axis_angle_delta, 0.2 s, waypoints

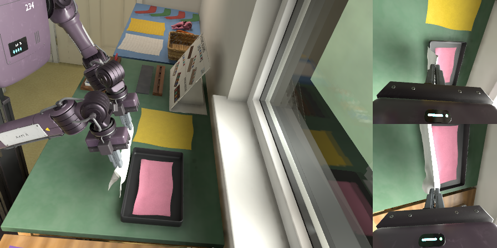R 475 -102 183, 28 7 -96, 93 24 29, 2. L 431 72 183, 28 7 -96, 93 23 29, 2. Base. Camera 737 -670 846, -11 78 -61, 95 26 16

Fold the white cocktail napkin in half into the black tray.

right position: 4.9 0.9 0.0; rotation: -0.54 0.05 -0.84 0.1; gripper: 0.0
left position: 4.8 0.8 0.1; rotation: 0.30 -0.19 -0.94 0.2; gripper: 0.0
base: 0.0 0.0 0.0
